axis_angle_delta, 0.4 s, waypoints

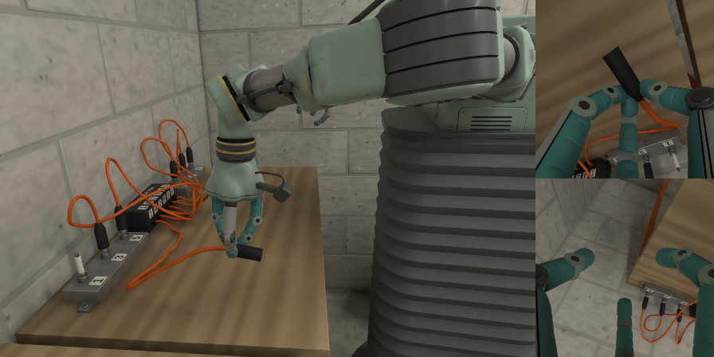R 433 -420 188, 54 -10 -84, 14 99 -3, 70, tips 0 -43 147, 37 22 147, -37 21 147. L 457 401 122, 8 1 -100, -14 99 0, 7, tips 0 24 145, 4 0 147, -5 3 146. Base. Camera 270 898 425, 23 -91 -34, -97 -23 -4

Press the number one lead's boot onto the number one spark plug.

right position: 0.0 0.0 0.0; gripper: 7.0; thumb: 0.0 0.0 0.0; index: 0.0 0.0 0.1; middle: 0.0 0.0 0.0
left position: 10.7 0.2 3.7; rotation: 0.13 -0.99 -0.01 40.7; gripper: 4.7; thumb: 0.0 -3.2 -2.0; index: -4.1 2.1 -4.8; middle: 4.3 1.8 -4.8
base: 0.0 0.0 0.0
